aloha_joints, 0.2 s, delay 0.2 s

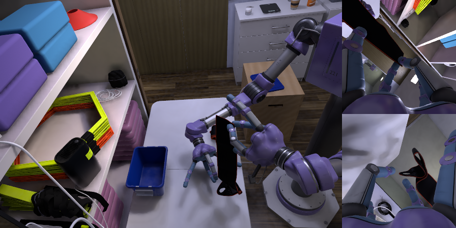R joints 33 12 49 112 -97 -66, 715 -148 118, 24 92 -31, 8 30 95, 36, tips 0 -27 178, 144 0 160, 0 28 179, -146 0 157. L joints 52 -7 75 114 -116 -104, 690 -65 545, 0 -98 -17, 100 0 0, 0, tips 0 9 180, 116 0 177, 0 -9 180, -115 0 177. Camera 1078 303 1140, -30 -66 -69, -83 54 -15
[0.914, -0.119, 1.306, 1.985, -2.016, -1.821, 0.00, 0.000, 0.009, 0.180, 0.116, 0.000, 0.177, 0.000, -0.009, 0.180, -0.115, 0.000, 0.177, 0.572, 0.206, 0.849, 1.962, -1.695, -1.147, 0.18, 0.000, -0.027, 0.178, 0.144, 0.000, 0.160, 0.000, 0.028, 0.179, -0.146, 0.000, 0.157]

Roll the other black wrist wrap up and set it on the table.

[0.914, -0.119, 1.306, 1.985, -2.016, -1.821, 0.00, 0.000, -0.001, 0.174, 0.116, 0.000, 0.177, 0.000, 0.004, 0.172, -0.115, 0.000, 0.177, 0.576, 0.205, 0.836, 2.007, -1.714, -0.995, 0.18, 0.000, -0.027, 0.178, 0.147, 0.000, 0.157, 0.000, 0.028, 0.179, -0.146, 0.000, 0.157]
